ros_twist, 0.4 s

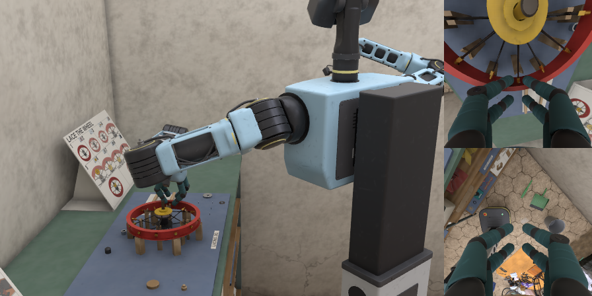R 332 -340 333, 0 0 -100, 1 -100 0, 13, tips 19 -14 131, 19 15 131, -19 15 131, -19 -14 131. L 505 242 102, 28 -5 -96, 69 71 16, 13, tips 18 15 131, 19 -14 131, -19 -15 131, -19 15 131. Base. Camera -688 904 683, 77 -56 -30, -59 -81 -2

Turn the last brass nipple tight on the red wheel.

right_twist: {linear: {x: 0.000, y: 0.000, z: 0.000}, angular: {x: 0.00, y: 0.00, z: 0.00}}
right_gripper: {position: 0.013}
right_thumb: {thumb_x: 0.000, thumb_y: 0.000, thumb_z: 0.000}
right_index: {index_x: 0.000, index_y: 0.000, index_z: 0.000}
right_middle: {middle_x: 0.000, middle_y: 0.000, middle_z: 0.000}
right_ring: {ring_x: 0.000, ring_y: 0.000, ring_z: 0.000}
left_twist: {linear: {x: 0.011, y: 0.001, z: -0.019}, angular: {x: -0.21, y: 0.17, z: 0.09}}
left_gripper: {position: 0.006}
left_thumb: {thumb_x: 0.000, thumb_y: -0.006, thumb_z: -0.003}
left_index: {index_x: 0.000, index_y: 0.008, index_z: -0.002}
left_middle: {middle_x: 0.000, middle_y: 0.006, middle_z: 0.000}
left_ring: {ring_x: 0.000, ring_y: -0.009, ring_z: -0.003}
cmd_vel: {linear: {x: 0.000, y: 0.000}, angular: {z: 0.000}}
